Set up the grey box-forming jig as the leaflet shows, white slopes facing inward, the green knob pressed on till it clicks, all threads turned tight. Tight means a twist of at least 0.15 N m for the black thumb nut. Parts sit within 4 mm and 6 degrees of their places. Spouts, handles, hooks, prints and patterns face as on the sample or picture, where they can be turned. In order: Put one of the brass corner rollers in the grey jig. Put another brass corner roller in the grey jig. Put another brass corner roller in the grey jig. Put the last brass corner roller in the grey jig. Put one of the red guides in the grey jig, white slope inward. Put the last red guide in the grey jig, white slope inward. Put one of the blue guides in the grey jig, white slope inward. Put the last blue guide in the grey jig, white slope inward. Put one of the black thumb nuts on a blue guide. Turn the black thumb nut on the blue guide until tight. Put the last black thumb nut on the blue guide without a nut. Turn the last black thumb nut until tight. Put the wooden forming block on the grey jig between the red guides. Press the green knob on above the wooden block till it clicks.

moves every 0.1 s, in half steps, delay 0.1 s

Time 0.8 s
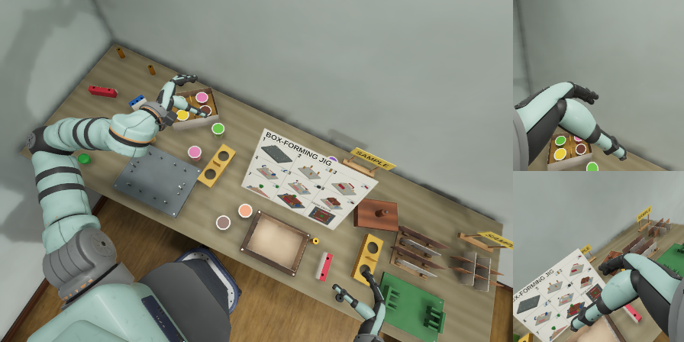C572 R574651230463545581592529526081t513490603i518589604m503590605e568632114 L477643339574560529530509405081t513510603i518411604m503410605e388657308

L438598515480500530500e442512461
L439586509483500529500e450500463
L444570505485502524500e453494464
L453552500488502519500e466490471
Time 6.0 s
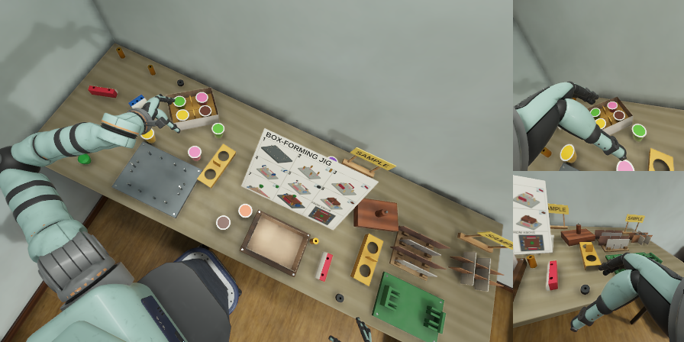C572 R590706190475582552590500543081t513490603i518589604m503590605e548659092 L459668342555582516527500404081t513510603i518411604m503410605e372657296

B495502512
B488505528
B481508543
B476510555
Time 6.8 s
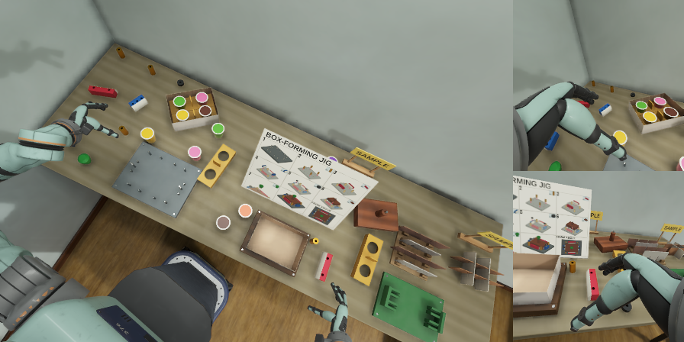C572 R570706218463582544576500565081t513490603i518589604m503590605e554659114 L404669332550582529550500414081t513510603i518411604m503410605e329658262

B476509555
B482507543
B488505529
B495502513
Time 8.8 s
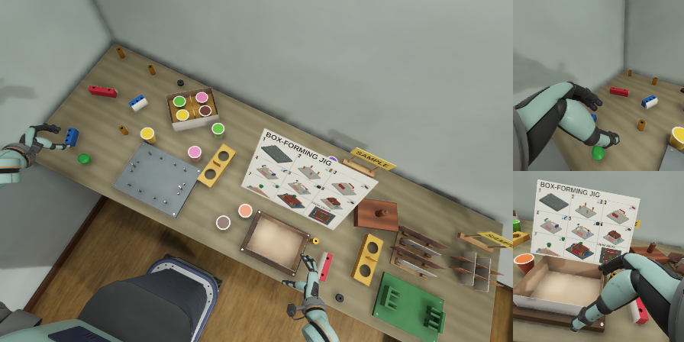C572 R553706233456582537565500576081t513490603i518589604m503590605e555659125 L379688330545581538565500424045t513490605i518432606m504432605e318666250

L531574554502500496500t500499500i500503500m500503500
L531574554t500496500i500505500m500505500
L531576554504500497500t500499500i500502500m500504500
L530576551t501484497i500510498m500504499
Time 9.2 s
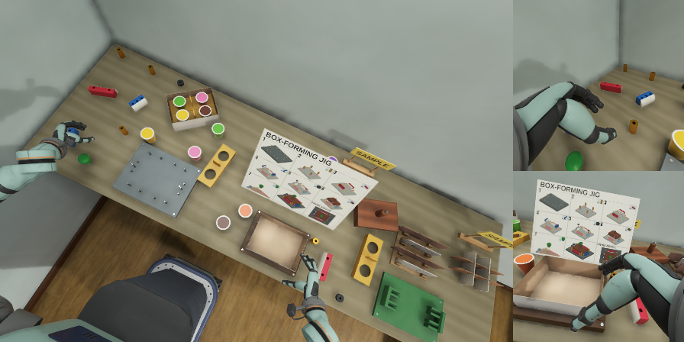C572 R553706233456582537565500576081t513490603i518589604m503590605e555659125 L385705342546580539565499424038t513486605i518436605m504435605e328680256

L526570545504498497500t500499500i500501500m500502500
L521562538t500491499i500506500m500504500
L515546528t499506501i500496501m500500501
L508528515
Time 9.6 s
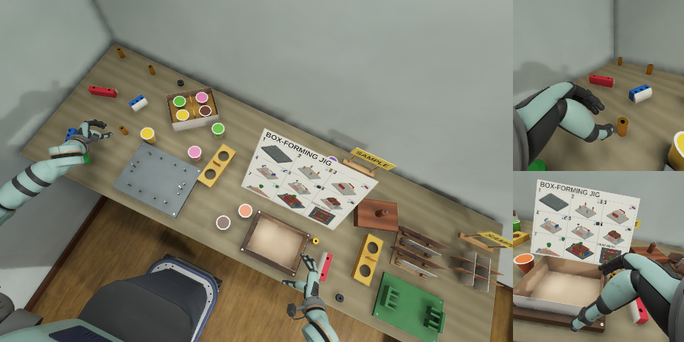C572 R553706233456582537565500576081t513490603i518589604m503590605e555659125 L391720352547578540565500424026t513478604i518441605m504439605e338688260

L502512505
Lm500499500
hold
hold
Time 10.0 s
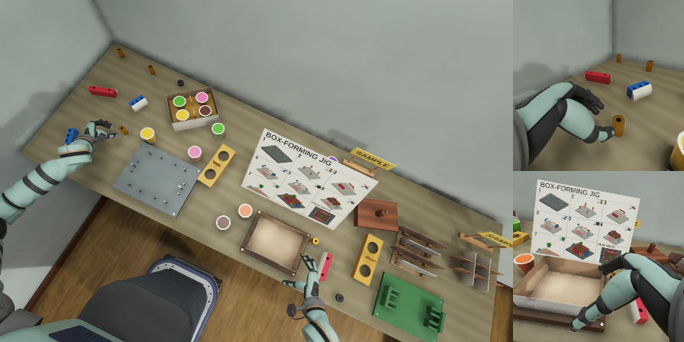C572 R553706233456582537565500576081t513490603i518589604m503590605e555659125 L392723354547578541565500424034t512484604i518438605m504437605e339689260

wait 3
L498498499
hold
L500496500
hold
L500498500
L505508503e506500505
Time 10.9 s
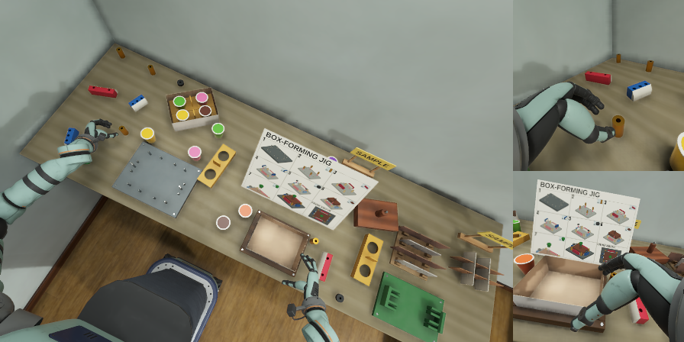C572 R553706233456582537565500576081t513490603i518589604m503590605e555659125 L392723354547578541565500424034t512484604i518438605m504437605e339689260

L512518508
L515526515
L519530516
L518524514
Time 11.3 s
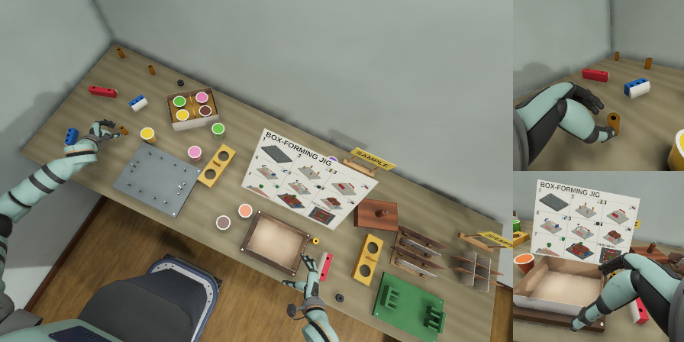C572 R553706233456582537565500576081t513490603i518589604m503590605e555659125 L395728357547578541565500424034t512484604i518438605m504437605e344691263

L512516508
L505506503
hold
hold
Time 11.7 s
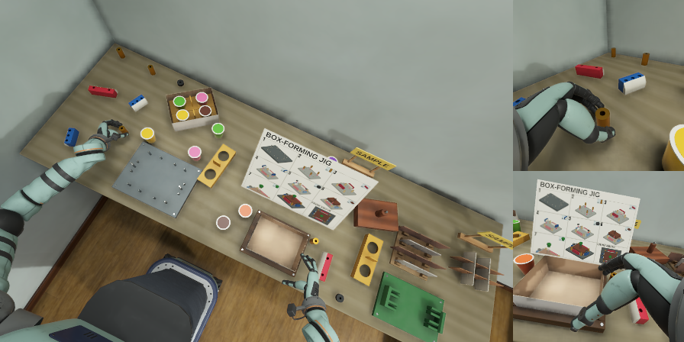C572 R553706233456582537565500576081t513490603i518589604m503590605e555659125 L397731358547578541565500424034t512484604i518438605m504437605e347693263

Rt500502501i500498501m500497500 Lt500497500i500502500m500503500
Rt500508501i500492501m500492500 L498498499t500495500i500504500m500505500
Rt500511501i500489501m500488500 Lt500495500i500504500m500505500
Rt500512500i500488500m500488500 Lt500495500i500504500m500505500
Rt500512500i500489500m500488500 Lt500496500i500504500m500505500
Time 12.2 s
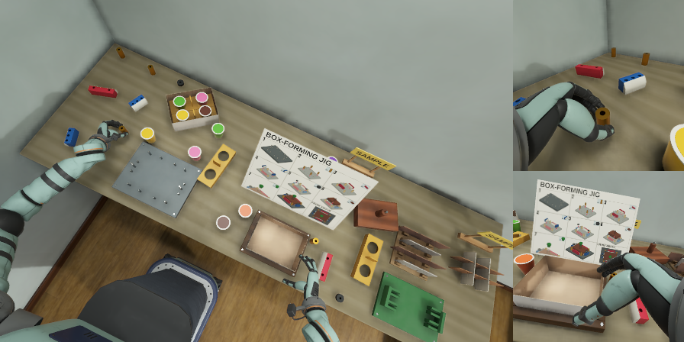C572 R553706233456582537565500576069t513499605i518579606m503580605e555659125 L397732358547578541565500424025t512479604i518441605m504442605e347693263

Rt500512500i500489500m500488500 Lt500496500i500504500m500505500
Rt500512500i500488500m500488500 Lt500496500i500505500m500505500
Rt500505500i500499500m500499500 Lt500501500i500505500m500501500
Rt500510499i500496499m500499499 Li500505500m500500499
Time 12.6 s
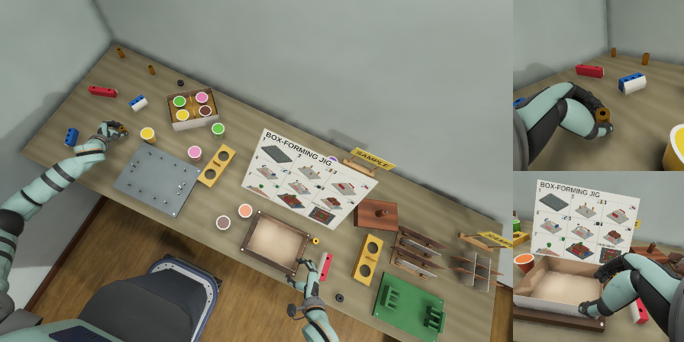C572 R553706233456582537565500576041t513512605i518566606m503566605e555659125 L397731358547578541565500424018t512477605i518446605m504446606e347693263

Rt500502500i500497500m500497500 Lt501495499i500501500m500503499
Rt500502500m500497500 Lt501487497i500504498m500505498
Rt501507499i500493499m500495500 Lt501484496i500505498m500505499
Rt500499500i500499500m499500500 Lt501487497
